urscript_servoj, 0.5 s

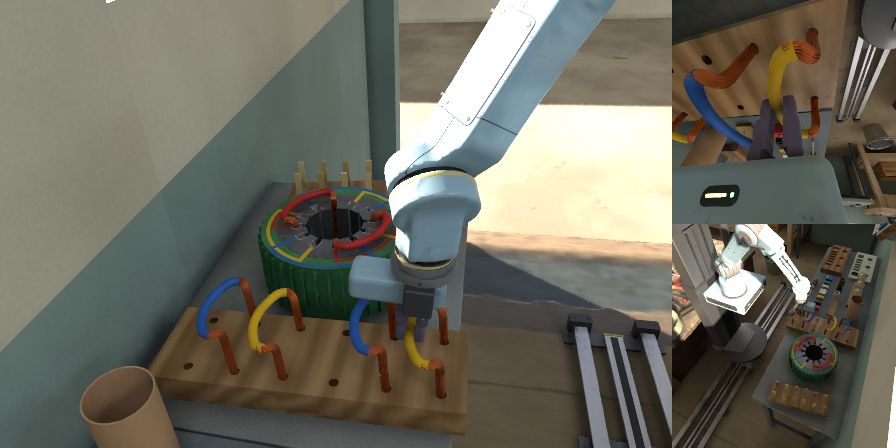R joints 25 39 28 116 -46 34 -71, 529 -36 99, 8 0 -100, -100 -2 -8, 10. Torso joints 537. Base. Camera 475 436 561, 24 -80 -55, -97 -23 -8
servoj([0.4437, 0.6744, 0.4899, 2.0264, -0.7950, 0.5868, -1.2359])
rq_move(219)
set_torso([0.537])
set_base([0.000, 0.000, 0.0000])

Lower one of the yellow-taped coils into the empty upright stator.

servoj([0.4774, 0.6306, 0.5363, 2.0146, -0.7651, 0.6533, -1.2953])
rq_move(255)
